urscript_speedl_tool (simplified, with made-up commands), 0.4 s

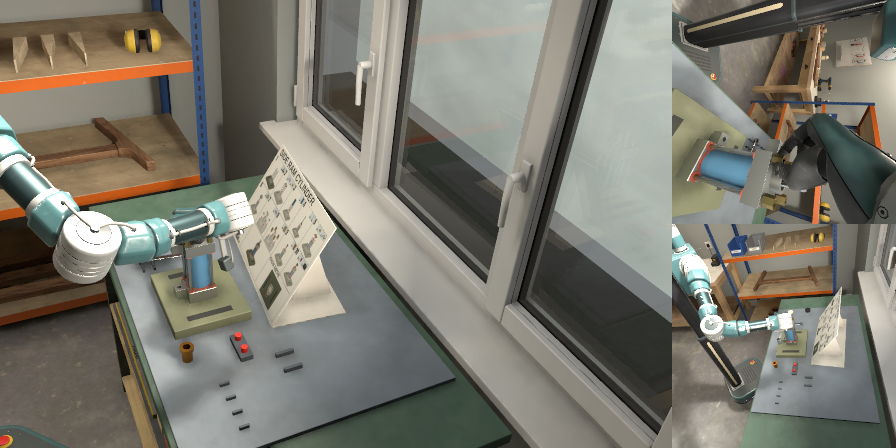R -288 919 1268, -11 73 67, -99 -1 -15, 0, tips 15 36 124, 16 57 125, 7 44 64, -10 41 57, -22 41 52. Base. Camera 1920, 3 56 83, 100 -6 0

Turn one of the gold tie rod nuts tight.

speedl(in_tool([-0.002, 0.001, 0.000, 0.11, 0.00, 0.13]), a=5)
rq_move(255)
set_thumb([0.000, 0.000, 0.000])
set_index([0.000, 0.000, 0.000])
set_middle([0.000, 0.003, -0.002])
set_ring([-0.001, 0.003, -0.003])
set_little([0.000, 0.000, 0.000])
set_base([0.000, 0.000, 0.000])
